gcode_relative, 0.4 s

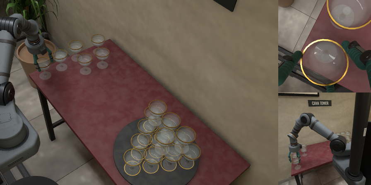R 451 473 112, 14 11 -98, 93 -36 10, 90. Base. Camera -74 -862 1416, 48 46 -75, 76 -65 8

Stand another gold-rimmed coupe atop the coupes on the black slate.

G91 G1 X0.8 Y-0.5 Z11.2 A0.0 B0.0 C0.0 S76.6
